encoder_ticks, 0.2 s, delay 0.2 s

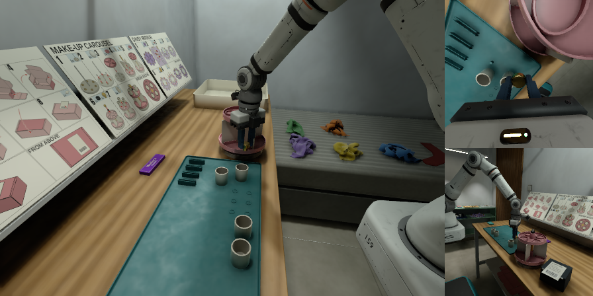R joints 47 36 103 0 41 6, 424 -396 115, 0 0 -100, -81 -59 0, 30. Torso joints 502. Camera 469 288 483, 5 -87 -50, -100 -7 2
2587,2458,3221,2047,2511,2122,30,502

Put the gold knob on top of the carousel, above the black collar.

2597,2372,3154,2047,2667,1981,0,502
